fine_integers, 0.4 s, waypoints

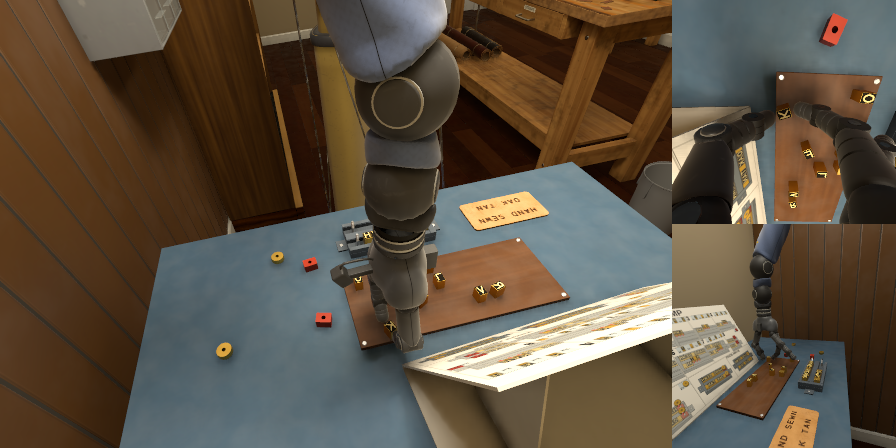R 277 -882 38, 0 0 -100, -55 84 1, 74, tips 0 -23 176, 15 22 178, -15 125 156. Base. Camera 353 -1179 528, -34 65 -68, 92 38 -10
27677,-88250,3761,8973,-30080,-93,7391,0,-2292,17623,1517,2168,17830,-1517,12530,15647,0,0,0

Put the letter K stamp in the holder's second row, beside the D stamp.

27654,-88272,4855,8972,-30079,-95,7261,0,-2198,17624,1517,2062,17830,-1517,12661,15548,-2,-2,-3
